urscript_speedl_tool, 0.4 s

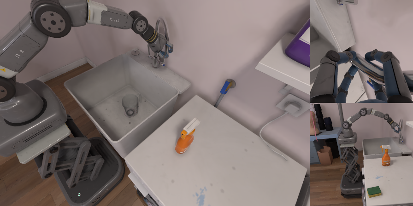R 72 423 655, 58 75 32, 81 -48 -34, 24, tips 0 -22 123, 18 0 121, 0 16 120, -18 0 121. Camera 968, 2 79 61, 100 -3 0

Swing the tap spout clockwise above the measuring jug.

speedl(in_tool([-0.006, -0.013, -0.011, 0.00, 0.00, 0.00]), a=5)
rq_move(236)
set_thumb([0.000, 0.002, -0.001])
set_index([0.004, 0.000, 0.001])
set_middle([0.000, 0.004, 0.002])
set_ring([-0.001, 0.000, -0.001])
